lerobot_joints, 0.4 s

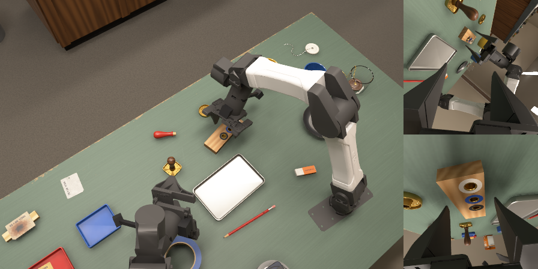R joints 16 31 86 65 59 -94, 428 -146 28, -17 48 -86, -94 -33 1, 75. L joints 32 -42 151 12 66 -84, 302 113 152, 45 -76 -46, 51 -21 84, 75. Camera 50 205 982, 37 -26 -89, -53 -85 2
{"right_j1.pos": 15.6, "right_j2.pos": 31.4, "right_j3.pos": 86.0, "right_j4.pos": 65.1, "right_j5.pos": 59.4, "right_j6.pos": -94.2, "right_grip.pos": 100, "left_j1.pos": 32.3, "left_j2.pos": -42.3, "left_j3.pos": 150.6, "left_j4.pos": 12.0, "left_j5.pos": 66.1, "left_j6.pos": -83.8, "left_grip.pos": 100}

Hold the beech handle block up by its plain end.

{"right_j1.pos": 15.6, "right_j2.pos": 32.1, "right_j3.pos": 87.7, "right_j4.pos": 61.9, "right_j5.pos": 59.0, "right_j6.pos": -94.7, "right_grip.pos": 100, "left_j1.pos": 32.3, "left_j2.pos": -42.3, "left_j3.pos": 150.6, "left_j4.pos": 12.0, "left_j5.pos": 66.1, "left_j6.pos": -83.9, "left_grip.pos": 100}
